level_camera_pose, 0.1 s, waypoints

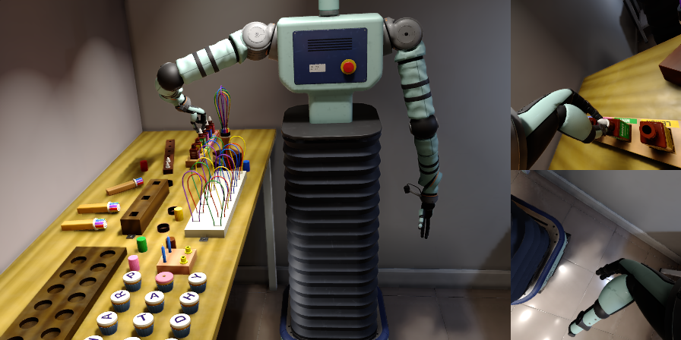R 561 1033 1859, -31 70 -64, 34 72 61, 81, tips 13 -10 103, 18 89 104, 3 90 105. L -261 669 2126, 2 100 3, -79 4 -61, 2, tips 13 -29 104, 14 -48 105, 5 -38 53. Base. Camera 1588, -2 37 93, 100 6 0
R640758715469570436534572561081t500500500i500500500m500500500 L435667782502600503421504439002t500500500i500500500m500500500 B500500500

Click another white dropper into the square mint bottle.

R641758715469570435534572561081 L435668782503600502421503439000t501489497i501510497
